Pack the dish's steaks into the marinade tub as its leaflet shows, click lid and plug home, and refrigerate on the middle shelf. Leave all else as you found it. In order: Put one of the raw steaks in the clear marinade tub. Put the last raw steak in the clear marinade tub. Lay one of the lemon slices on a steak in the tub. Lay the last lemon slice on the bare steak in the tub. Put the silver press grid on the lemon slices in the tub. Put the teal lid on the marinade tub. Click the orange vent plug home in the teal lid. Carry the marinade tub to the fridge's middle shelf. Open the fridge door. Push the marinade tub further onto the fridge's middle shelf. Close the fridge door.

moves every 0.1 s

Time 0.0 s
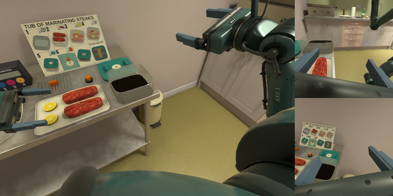C546 R533534357447512584576464554110e596592292 L422582321593516532529517406110e390591233 E477545

hold
B501499500
B503495502
B507489503
B510484505
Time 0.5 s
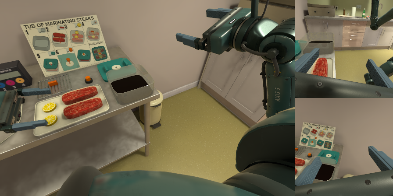C546 R533534357447512584576464554110e597592292 L422582322593516532529517406110e390591234 E477545

B513480506
B516475508
B519471509
B521469510
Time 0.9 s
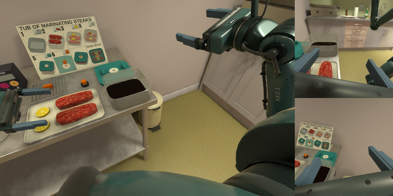C546 R533534357447512584576464554110e596592292 L422582321593516532529517406110e390591233 E477545

B522467511
B523465511
B524463511
B524463511
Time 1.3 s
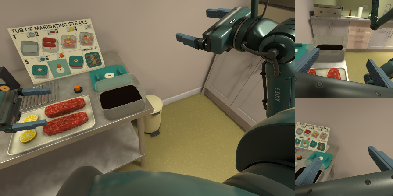C546 R533534357447512584576464554110e596592292 L422582321593516532529517406110e390591233 E477545

B524464512
B523466511
B521468510
B519471509
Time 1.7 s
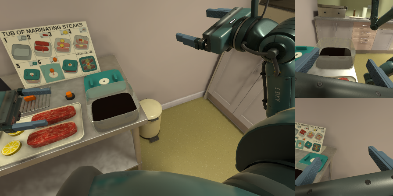C546 R533534357447513584576464554110e596592292 L422582321593516532529517406110e390591233 E477545

B517474508
B515478507
B512482506
B509487504
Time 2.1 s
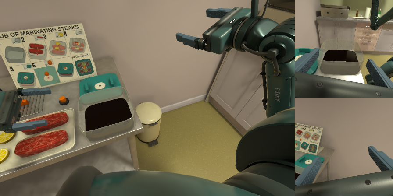C546 R533534357447513584576464554110e596592292 L422582321593516532529517406110e390591233 E477545

B505492503
hold
hold
hold
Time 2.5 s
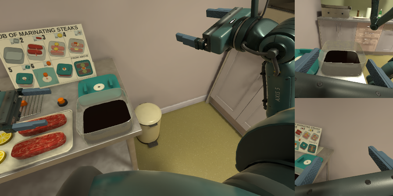C546 R533534357447512584576464554110e596592292 L422582321593516532529517406110e390591233 E477545

hold
hold
E510498
E535493
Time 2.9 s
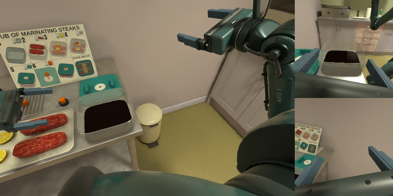C546 R536534357449512585577464552110e598592290 L424582323594516530527517405110e390591236 E478545

E569486
E598480
E612477
E607478
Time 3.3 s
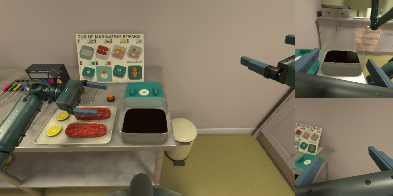C541 R583536332486512598592464518110e614594246 L466583345598516491488517402110e401593277 E501541

E582483
E548490
hold
hold
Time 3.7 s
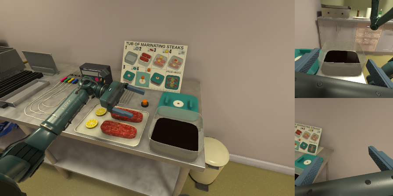C539 R603537311508512599593464497110e615595221 L493584349594516470467517407110e414594297 E514538

hold
hold
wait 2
L499502502500500503469
L497504504501499506500
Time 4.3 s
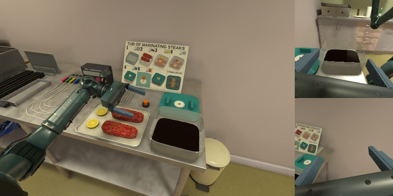C539 R604537310508512599593464497110e615595220 L493585349593519469466516407104e415593298 E514538

L495507507502498510500
L493510509502498514500
L491512511503497519500
L489514513504496521500
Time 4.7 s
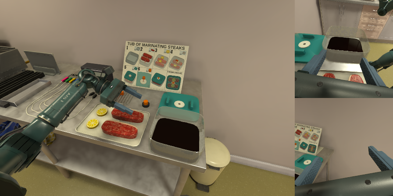C539 R604537310508512599593464497110e615595220 L490589353587541475467512406079e412588301 E514538

L488515514504497522500
L487515515503497523500
L487514515503496523500
L486514514504496523500
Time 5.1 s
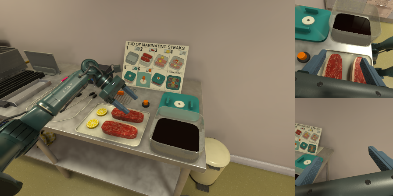C539 R604537310508512599593464497110e615595220 L484596360570569481469506405079e411580306 E514538

L486514514504497522500
L486513514504497522500
L488512513504497521500
L488511512503497519500
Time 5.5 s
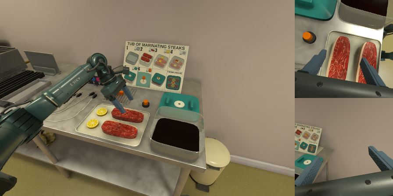C539 R604537310508512599593464497110e615595220 L479601366545589489472502404079e413574311 E514538

L491513509502497515500
L494515506502498510500
L496514503501499505500
L498511501500500502500
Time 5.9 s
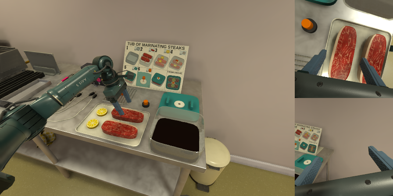C539 R604537310508512599593464497110e615595220 L476607368533594491474500403079e416572313 E514538

L500506500
L501502500
hold
hold
L501504500
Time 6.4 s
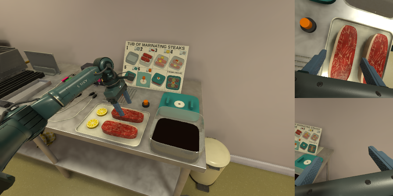C539 R604537310508512599593464497110e615595220 L476608368533594491474500403079e416573313 E514538

L502509499500500500497
L502513498
L503515498
L503515499501500500497
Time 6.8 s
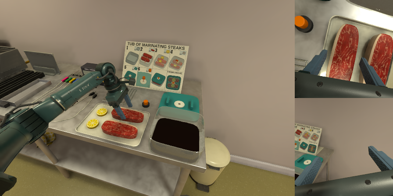C539 R604537310508512599593464497110e615595220 L477614367533594491474500403073e416575312 E514538

L502513500
L501510500500500500497
L500508500
L500504500500500500497
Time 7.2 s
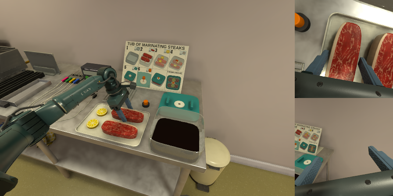C539 R604537310508512599593464497110e615595220 L478618367533594491474500403067e417577311 E514538

hold
L500500500500500500497
L500500500
L500500500500500500497
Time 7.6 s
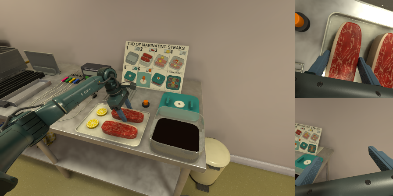C539 R604537310508512599593464497110e615595220 L478619367533594491474500403061e417577311 E514538

hold
L500499500500500500497
hold
hold
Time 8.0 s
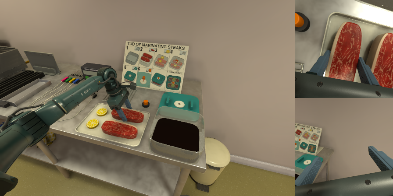C539 R604537310508512599593464497110e615595220 L478619367533594491474500403061e417577311 E514538

L500499500500500500496
L500499500500500500509
L500499500500500500497
L500499500500500500497
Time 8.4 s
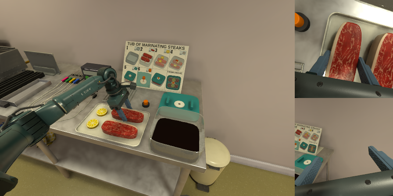C539 R604537310508512599593464497110e615595220 L478618367533594491474500403061e417577311 E514538

hold
hold
L500499500500500499496
L500499500500500499509
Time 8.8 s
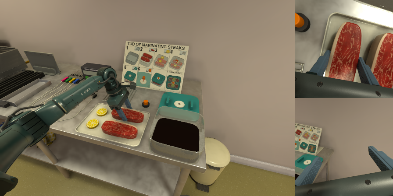C539 R604537310508512599593464497110e615595220 L478618367533594491474500403061e417577311 E514538

hold
hold
hold
hold
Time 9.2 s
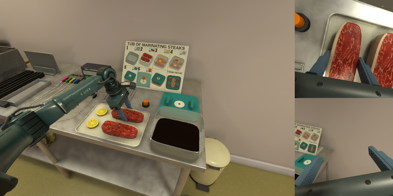C539 R604537310508512599593464497110e615595220 L478618367533594491474500403061e417577311 E514538

L500493500
L500485500
L501472500
L502461499
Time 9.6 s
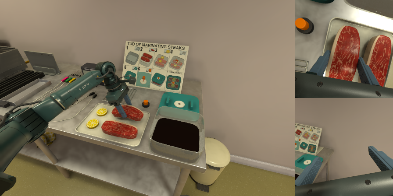C539 R604537310508513599593464497110e615595220 L478610367533594491474500403061e416574312 E514538

L508453497e506486509
L517454494500501501500
L532469489
L544485484500501500500
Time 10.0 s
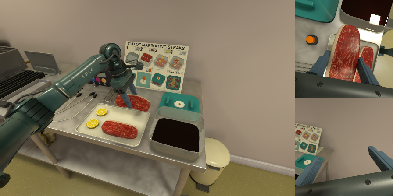C539 R604537310508512599593464497110e615595220 L488594363532594491473500404061e421569316 E514538

L550495481
L552498481500501499500
L551500482
L551501482500501500500
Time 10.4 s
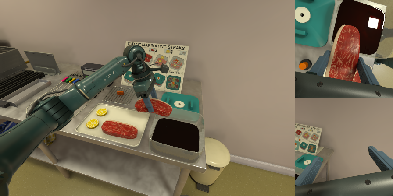C539 R604537310508513599593464497110e615595220 L510594355533594490472500404061e434570319 E514538

L549500483500501500500
L545500483501501500500e534503501
L538500486
L530500489500501499500
